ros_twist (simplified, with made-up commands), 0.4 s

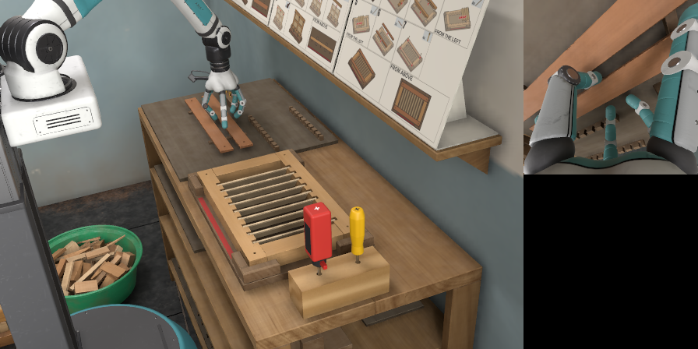R 566 337 39, 0 0 -100, 100 1 0, 54, tips 0 -35 147, 112 -36 130, 21 28 146, -21 28 146, -113 -37 129. Base. Camera 105 -1463 882, 26 83 -50, 94 -34 -8

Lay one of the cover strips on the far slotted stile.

twist: {linear: {x: 0.011, y: 0.000, z: -0.010}, angular: {x: 0.00, y: 0.00, z: 0.00}}
gripper: {position: 0.054}
thumb: {thumb_x: 0.000, thumb_y: 0.000, thumb_z: 0.000}
index: {index_x: 0.000, index_y: 0.000, index_z: 0.000}
middle: {middle_x: 0.000, middle_y: 0.000, middle_z: 0.000}
ring: {ring_x: 0.000, ring_y: 0.000, ring_z: 0.000}
little: {little_x: 0.000, little_y: 0.000, little_z: 0.000}
cmd_vel: {linear: {x: 0.000, y: 0.000}, angular: {z: 0.000}}
